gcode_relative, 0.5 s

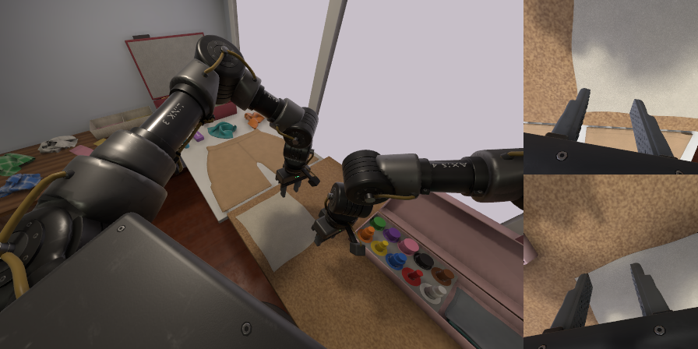R 415 -16 930, 0 0 -100, -83 56 0, 45. L 528 154 929, 0 0 -100, -83 56 0, 47. Base. Head 30 47. Camera 120 41 1463, 59 34 -73, 50 -87 0

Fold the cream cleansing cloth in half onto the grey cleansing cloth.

T1 G91 G1 X-0.3 Y-1.4 Z0.6
T2 G91 G1 X-0.2 Y-1.2 Z0.1
M100 (base) 0.0 0.0 9.3
